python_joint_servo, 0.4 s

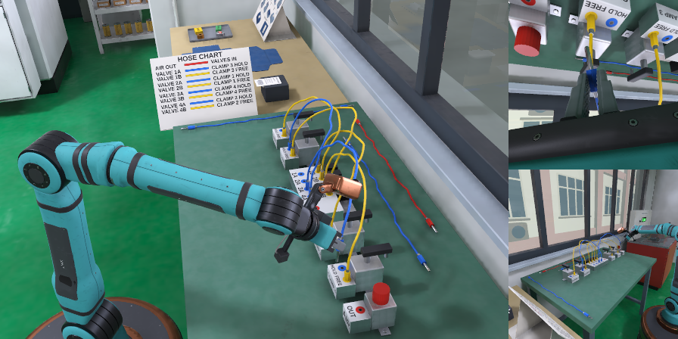R joints -1 1 98 37 56 -75, 764 122 176, 44 51 -74, -84 52 -14, 11. Base. Camera 939 -778 1001, -31 77 -55, 94 34 -7
arm.servo_j([-0.015, 0.016, 1.709, 0.645, 0.981, -1.308])
arm.gripper.move(0.011)
base.move(0.000, 0.000, 0.000)

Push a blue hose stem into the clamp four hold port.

arm.servo_j([-0.084, -0.052, 1.976, 1.142, 0.559, -1.421])
arm.gripper.move(0.000)
